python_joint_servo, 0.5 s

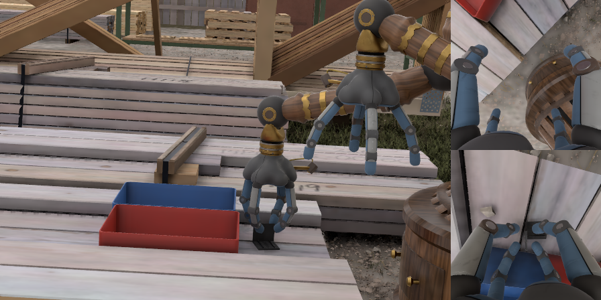R joints -48 17 72 69 -17 -76 -76, 579 -271 147, 0 0 -100, 54 84 0, 44, tips 0 -32 179, 32 0 179, 0 32 179, -32 0 179. L joints -19 -5 -15 119 -2 -114 123, 406 12 393, 0 0 -100, 0 -100 0, 195, tips 0 110 179, 110 0 179, 0 -110 179, -110 0 179. Torso joints 19. Camera 670 1546 702, 1 -98 -20, -100 -2 5
right.servo_j([-0.842, 0.300, 1.251, 1.211, -0.297, -1.319, -1.320])
right.gripper.move(0.044)
right.move_thumb(0.000, -0.032, 0.179)
right.move_index(0.032, 0.000, 0.179)
right.move_middle(0.000, 0.032, 0.179)
right.move_ring(-0.032, 0.000, 0.179)
left.servo_j([-0.327, -0.089, -0.269, 2.073, -0.027, -1.987, 2.155])
left.gripper.move(0.195)
left.move_thumb(0.000, 0.110, 0.179)
left.move_index(0.110, 0.000, 0.179)
left.move_middle(0.000, -0.110, 0.179)
left.move_ring(-0.110, 0.000, 0.179)
torso.move(0.019)

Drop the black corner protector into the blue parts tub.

right.servo_j([-0.771, 0.330, 1.240, 1.093, -0.335, -1.221, -1.334])
right.gripper.move(0.030)
right.move_thumb(0.000, -0.024, 0.179)
right.move_index(0.025, 0.000, 0.179)
right.move_middle(0.000, 0.024, 0.179)
right.move_ring(-0.024, 0.000, 0.179)
